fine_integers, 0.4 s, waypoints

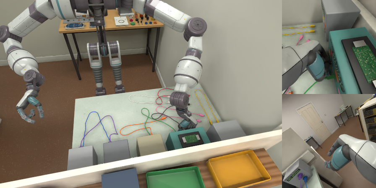R 605 -395 163, 74 51 -43, 57 -82 1, 12, tips 22 35 153, 23 80 155, 8 55 93. L 800 418 30, 47 -32 -82, 6 -92 39, 0, tips 20 -45 130, 27 -71 135, 9 -56 79. Base. Camera 1180 28 943, -63 17 -76, 21 98 4
60501,-39470,16277,-23109,-7305,-14579,1162,2189,3549,15310,2332,8047,15473,835,5455,9323,79960,41846,2961,26773,2181,6457,0,2020,-4541,13029,2705,-7065,13543,887,-5584,7868,0,0,0

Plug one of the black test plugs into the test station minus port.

60719,-39427,15975,-23078,-7218,-14517,1168,2179,3482,15381,2327,8098,15483,831,5462,9330,79960,41846,2961,26759,2051,6374,8,2149,-5035,12845,2805,-6459,13248,889,-5582,7879,-2,8,-1
